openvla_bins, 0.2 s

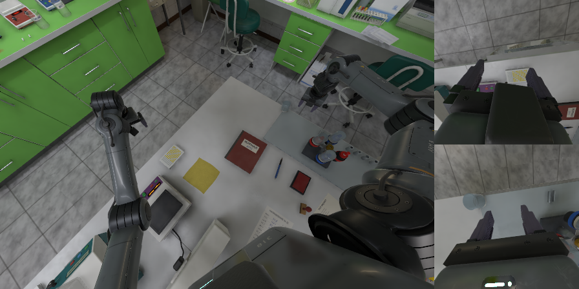R 496 -211 802, 21 24 95, 81 51 -30, 60. L -379 -72 656, -16 29 94, 84 -46 29, 94. Camera 813, 0 -36 -93

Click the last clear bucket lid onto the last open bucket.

107 104 148 130 128 100 161 128 128 128 128 128 128 255
